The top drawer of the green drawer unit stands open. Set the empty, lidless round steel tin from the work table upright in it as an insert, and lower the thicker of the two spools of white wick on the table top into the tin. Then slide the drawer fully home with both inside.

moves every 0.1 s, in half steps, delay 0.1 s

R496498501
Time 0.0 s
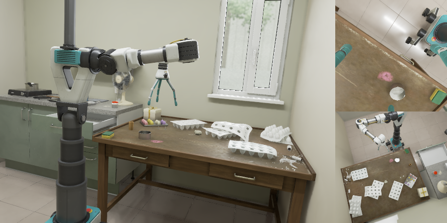C510 R492550623500600500403500525175t500404700i583548700m417548700e518476538

R496500501
R496512501e496498495
R496526501e495506496
R496544501e493512498
R497554500e493518498
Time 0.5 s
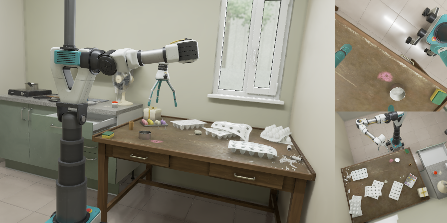C510 R492552623500600500403500525175t500404700i583548700m417548700e517477538

R497548500e493518498
R497542500e493518498
R497538502e493518498
R496540501e492520499
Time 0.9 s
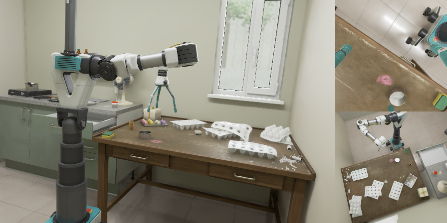C510 R492561623500600500403500525175t500404700i583548700m417548700e517481539

R496544501e492522499
R497544500e492522499
R497542500e493522500
R496538501500500500500e493520500
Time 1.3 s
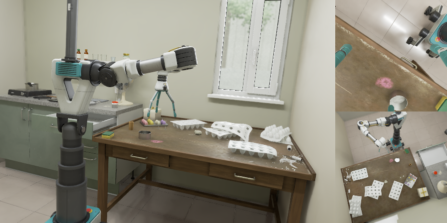C510 R492569623500600500403500525175t500404700i583548700m417548700e516485539

R496540501e491520502
R497542500e490520500
R497542500e489520499
R497542500e487518500
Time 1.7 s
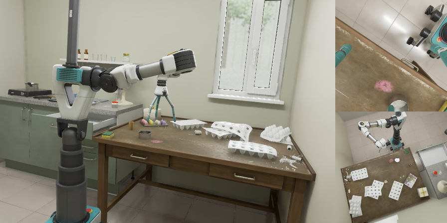C510 R491576623500600500403500525175t500404700i583548700m417548700e515488539

R497542500e486516498
R497538500e483512498
R496524498e481506495
Re485498494
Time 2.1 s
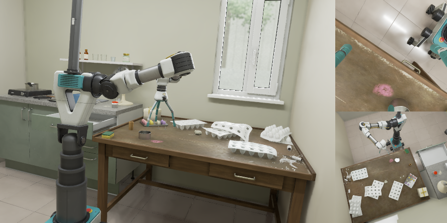C510 R492584623500600500403500525175t500404700i583548700m417548700e513491539

hold
hold
hold
hold
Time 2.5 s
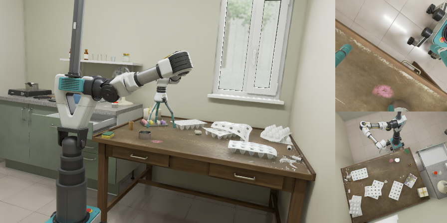C510 R491585623500600500403500525175t500404700i583548700m417548700e511490539

hold
R494498509t500502500i498499500m502499500
R489500521t500508500i493496500m507496500
R478504547t500512500i490494500m510494500
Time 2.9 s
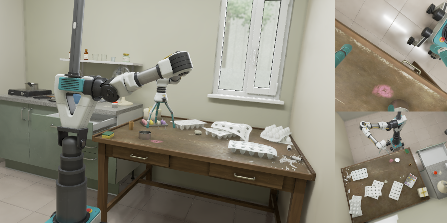C510 R491585624500600500403500525175t500405700i582547700m418547700e511491539

R468508567t500511500i490495500m510495500e541550577
R464508578t500511500i491495500m509495500e538542589
R465508577t500511500i491495500m509495500e522516589
R466506574t500511500i491494500m509494500e502476589
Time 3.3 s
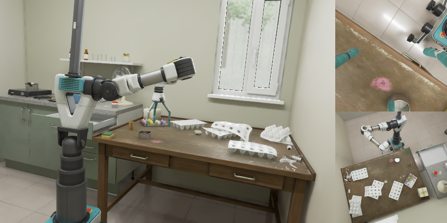C510 R487586633500600499403500525149t500419700i570541700m430541700e516496551

R460506583t500511500i491494500m509494500e488450603
R452510599t500505500i498499500m502499500e475438622
R446512614503500500500t500509501i488493501m512493501e464442638
R443516619t500502500i498499500m502499500e460458642
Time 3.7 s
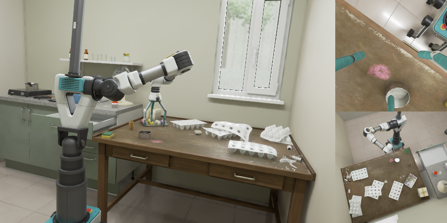C510 R481588649500600499403501526124t500433700i560534700m440534700e514487570

R444520621t500502499i497499499m503499499e457474638
R444528618t500506499i493496499m507496499e456490634
R449534607t500500499i501500500m499500500e461506620
R454538595t500499500i501501500m499501500e475530602
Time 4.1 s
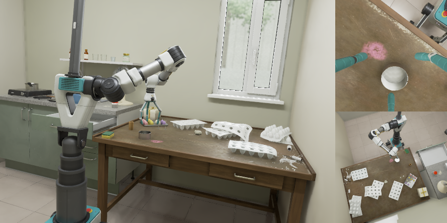C510 R473591667500600499403501526111t500438699i553531699m447531699e506480595

R466534571m496502500e487540575
R476526548e493534550
R485516527e499522526
hold
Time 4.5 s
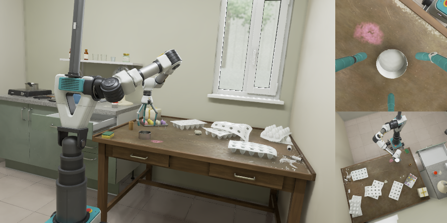C510 R466598682500600499403500526114t500437699i554532700m445531700e502484610

hold
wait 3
R499496498
R498494497
hold
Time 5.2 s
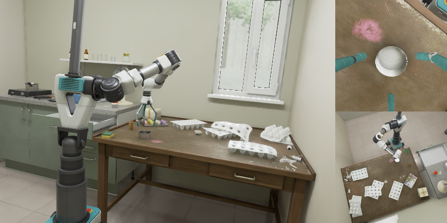C510 R466599683500600500403500526114t500437699i554532700m445531700e502485612

hold
hold
R497508500t500502500i499499500m501500500
R497524500m502499500
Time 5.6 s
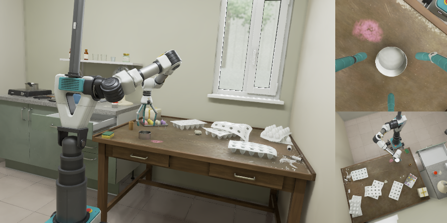C510 R466598683500600500403500526114t500437699i554532700m445531700e502485611

R497552500t500507500i493495500m508496500
R497574502t500502500i498499500m501499500
R497586502t500503500i497498500m503498500
R497586502t500498500i501501500m498501500
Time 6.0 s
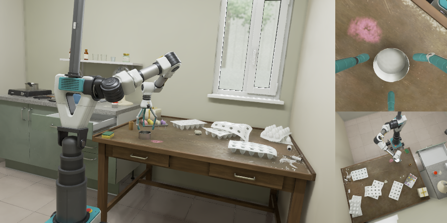C510 R466607683500600500403500526104t500442699i550529700m449529700e501488615

R498570501t500499500
R499550498i501501500e503536520
R497526500
hold
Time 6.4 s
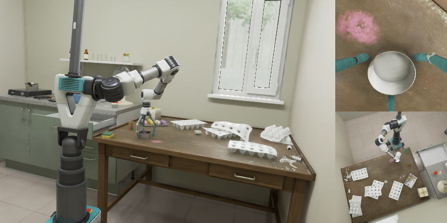C510 R466619684500600500403500526106t500441699i551530700m449530700e500493620

hold
Rt500503500i498498500m502499500
R498498497t500506500i496497500m504498500
hold
Rt500505500i496498500m504498500
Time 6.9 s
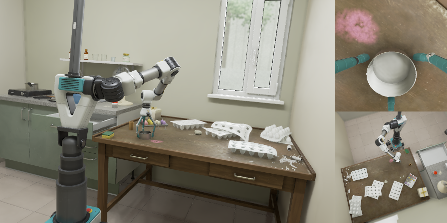C510 R465620684500600500403500526101t500444699i549528699m450529700e501494620

Rt500505500i496498500m504498500
Rt500505500i496498500m504498500
Rt500505500i496498500m504497500
Rt500505500i496498500m504497500
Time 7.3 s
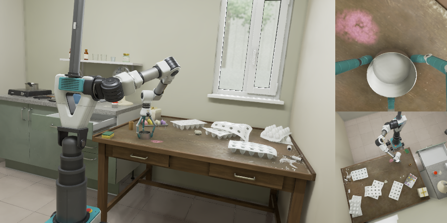C510 R465620684500600500403500526089t500451699i544526700m455526700e501494620

Rt500501500i500499500m504497500
Rt500503500i496497500
Rt500507499i490494499m509495499
Rt500512498i484491498m514492498
Rt500512499m515492498
hold
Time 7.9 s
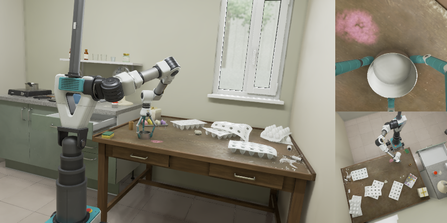C510 R465620684500600500403500526084t500454699i543525699m458525700e501494620

Rm514491498
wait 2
R497484500
R497468500
R497438500
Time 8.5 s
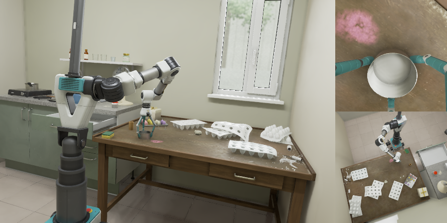C510 R465619684500600500403500526084t500454699i543525699m458525700e501494620

R494412502499498498500
R480390510e497466477
R460382520e496478488
R434398538500498500500e481488517
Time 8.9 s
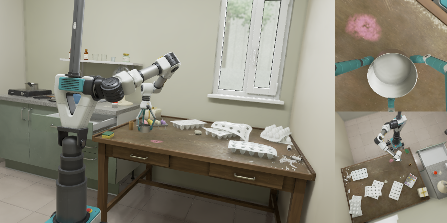C510 R464605685500600500403500525084t500454699i543525699m458525700e500488617

R410424554e468502547
R391454565500496500500e451514575
R382478570500496500500e463558586
R387490563500496500500e480604586
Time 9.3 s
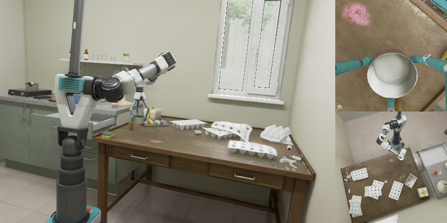C510 R449593694501600500403501523084t500454699i543525699m458525700e495487622

R409496552
R444498533e502608546
Re509574521
R491496502
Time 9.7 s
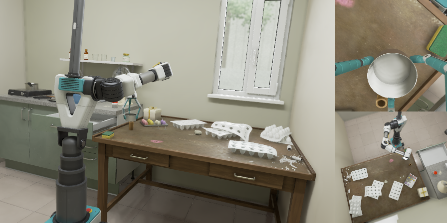C510 R435592702501600499402501522084t500454699i543525699m458525700e491502635

hold
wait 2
R496498498
hold
hold
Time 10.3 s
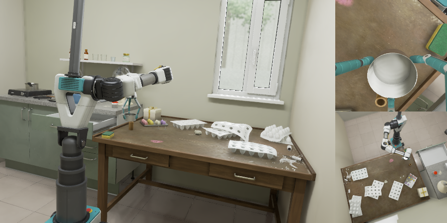C510 R435592703500600500402500522084t500454699i543525699m458525700e493507636

R496498498
hold
R496498498
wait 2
B500500501
B500501506
B501504515
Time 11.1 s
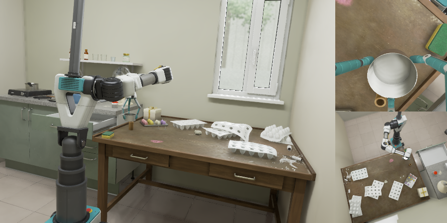C510 R435592702500600500402500522084t500454699i543525699m458525700e492507636

B502507526
B502509537
Rm515492498 B502511546
B503513555
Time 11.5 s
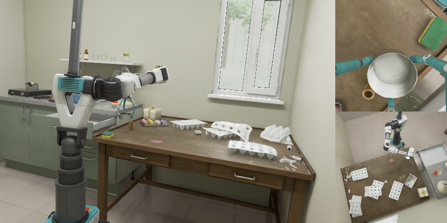C510 R426592707500600500401500516084t500454699i543525699m458525700e484507646

B503515562
B503516568
B503517573
B503518577
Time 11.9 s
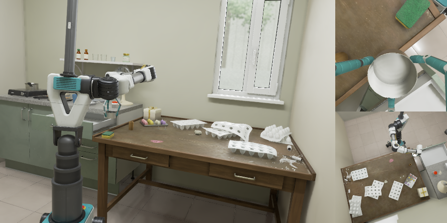C510 R395593716500600500400500499084t500454699i543525699m458525700e462507667

B503519579
B504520580
B504519579
B503518577
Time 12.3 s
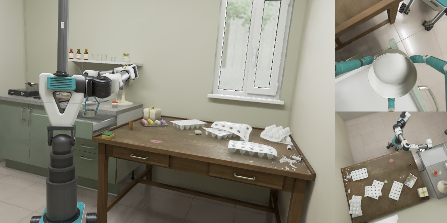C510 R353592719501600500403500476084t500454699i543525699m458525700e429507688

B503517574
B503517568
B503515562
Ri484492498m514491498 B503513555
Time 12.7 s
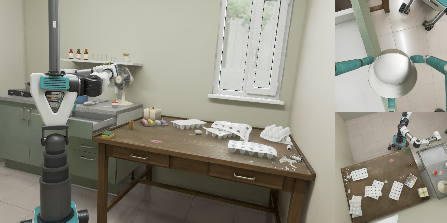C510 R311592713501600500411501455084t500454699i543525699m458525700e394507700

B502511546
B502509536
B501506527
B501503517
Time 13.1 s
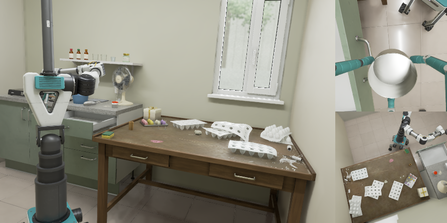C510 R282592703501600500420501440084t500454699i542525699m457525700e371507703

hold
hold
hold
hold
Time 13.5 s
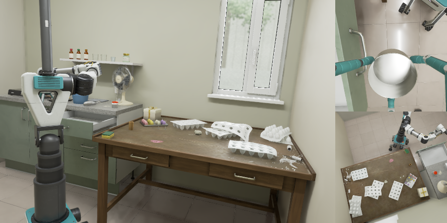C510 R278592701500600500422500438084t500454699i542525699m457525700e366507704

hold
R500498497
R508498504i485491498m515493498e507494500
R521498517500502500500e518478497
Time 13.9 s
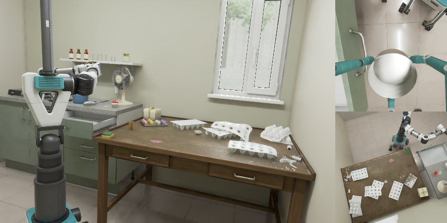C510 R278592701500600500422500438084t500454699i542525699m457525700e366507704

R539496538500504500500e535466496
R561496559500506500500e556476497
R581498576500506500500e573478497
R594498590500506500500e579488498
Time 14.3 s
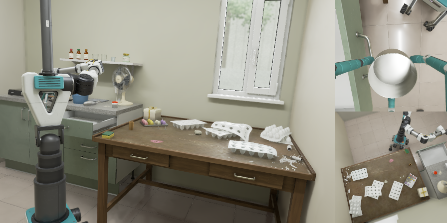C510 R283592706500600500421500439084t500454699i543525699m458525699e371502703

R598496596500508500500
R600496598500508500500
R601498596502508499500e575500493
R601498596502508499500e567500492
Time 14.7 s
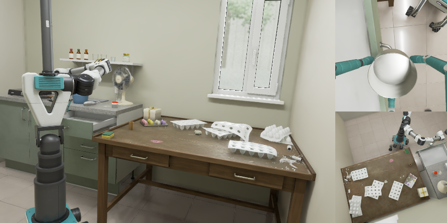C510 R300592722500600499418500443084t500454699i543525699m458525699e385501702

R601498596502508499500
R600498595502508499500e551502491
R600504595502508499500e542506493
R595512591502508499500m514491498e536512495
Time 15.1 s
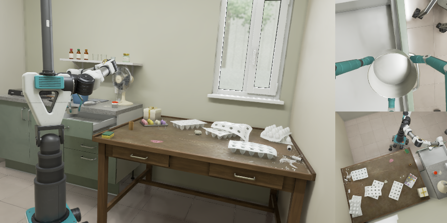C510 R315593737500600500416500446084t500454699i543525699m458525699e395501701

R584532580e522514499
R567558565502506499500e511526504
R544580542e494528509
R525592523e486528511
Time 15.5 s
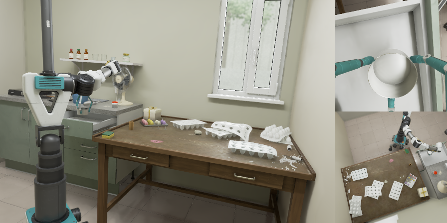C510 R331598753500600500413500450084t500454699i542525699m458525699e400503700

R512594509e481530515
R504594502e473530513
R500590497e470528513
R500584497e471530512
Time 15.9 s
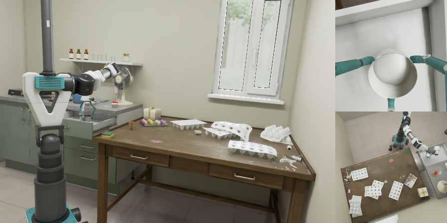C510 R335612757501600500413501451084t500454699i542525699m458525700e397507702

R499564496501500502500e479530511
R500546497
R500524497
hold
